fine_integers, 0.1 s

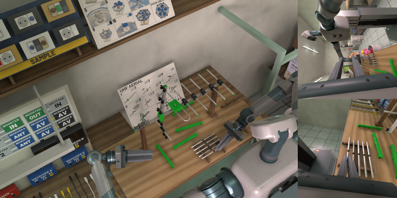R 394 -111 44, 0 71 -70, 100 0 0, 7. L 422 337 363, -43 -89 -14, 0 15 -99, 34. Base. Camera -243 660 1666, 57 -30 -77, -53 -85 -6
39435,-11136,4370,-17568,-17576,-7354,658,42222,33706,36309,-4114,-21056,18096,3445,0,0,0

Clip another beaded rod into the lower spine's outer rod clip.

39570,-9884,6565,-17296,-16806,-7674,0,42205,33697,36304,-4112,-21066,18083,3445,-12,0,4
